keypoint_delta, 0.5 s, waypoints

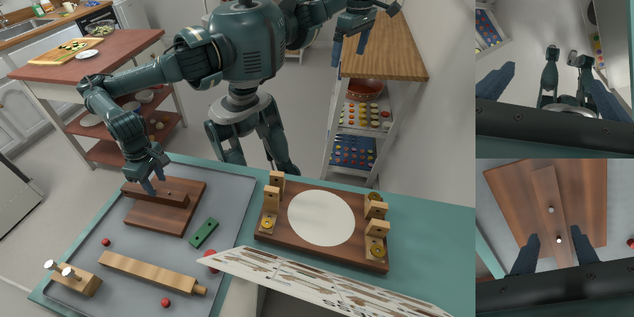R -284 515 433, 0 100 0, -28 0 -96, 46. L 306 327 735, 0 100 0, -81 0 -59, 110. Base. Camera 613, -7 70 71, 100 10 0

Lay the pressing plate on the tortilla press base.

R500553497499500500499500500 L500500500 B500500500
